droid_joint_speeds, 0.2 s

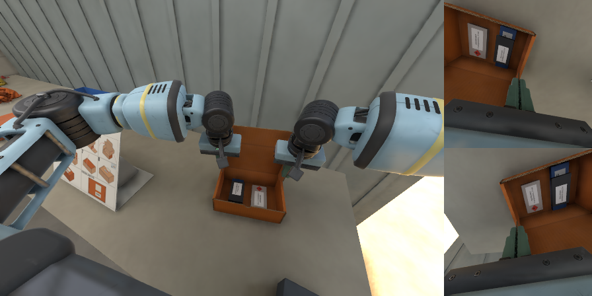R joints 131 24 -103 96 91 -77 71, 546 -83 176, 20 1 -98, -2 100 1, 2. L joints 124 32 -93 104 84 -86 80, 528 122 180, 20 2 -98, -13 99 -1, 2. Torso joints 400. Base. Camera 197 24 534, 73 22 -64, 28 -96 0

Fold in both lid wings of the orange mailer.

[0.09, 0.22, -0.34, 0.98, -1.06, 0.45, 1.12, 1.00, -0.02, 0.13, -0.28, 0.88, -1.02, 0.17, 0.95, 1.00, 0.001, 0.000, 0.000, 0.00]
